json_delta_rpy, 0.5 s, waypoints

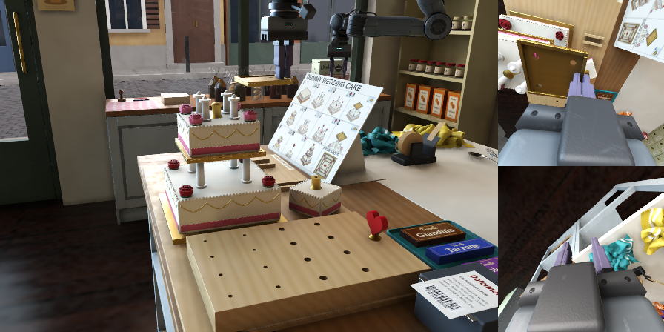R 249 -298 987, -1 1 -100, -100 -9 1, 40. L 278 528 1078, 0 0 -100, -80 -60 0, 6. Base. Camera 40 1490 1182, 30 -90 -32, -95 -32 0

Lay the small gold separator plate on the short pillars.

{"right": {"position": {"x": 0.1, "y": -0.1, "z": 0.0}}, "left": {"position": {"x": 51.4, "y": 82.1, "z": 16.6}, "rotation": {"roll": 0.3, "pitch": -0.1, "yaw": 0.0}, "grip": 0.00}, "base": {"forward": 0.2, "left": -0.1, "turn_left": 0.0}}
